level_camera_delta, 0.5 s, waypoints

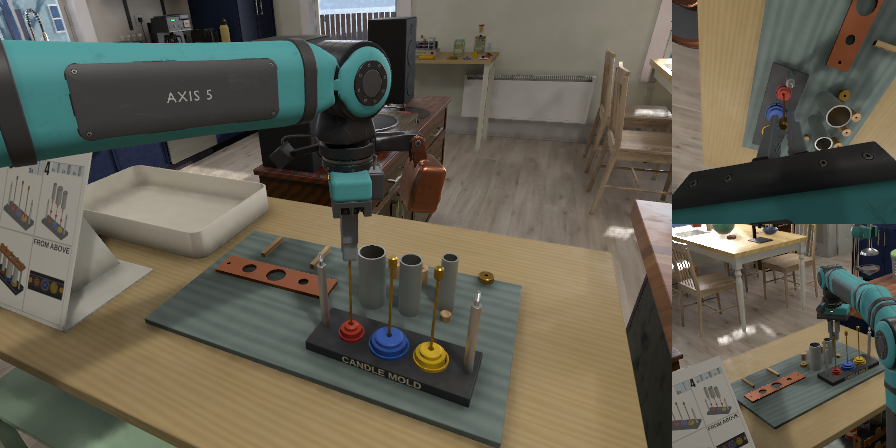R 3 306 494, -2 100 -4, -7 4 100, 10. Camera 489, -2 48 88, 100 5 0

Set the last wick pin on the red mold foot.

R502508503497500501490
